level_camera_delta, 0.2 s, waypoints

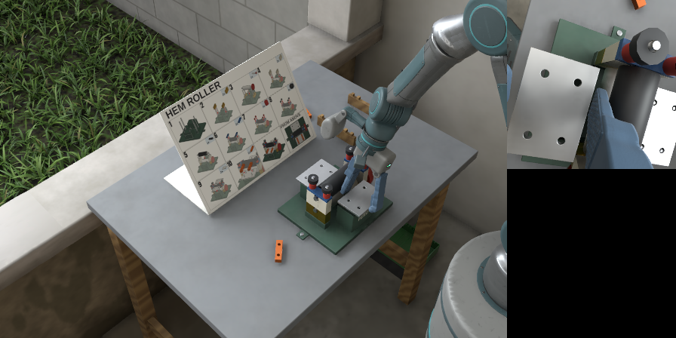R 198 1071 971, -30 95 -11, -68 -14 72, 72. Base. Camera 1189, -2 72 70, 100 3 0

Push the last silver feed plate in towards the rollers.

R505492496501500498500 B500500500
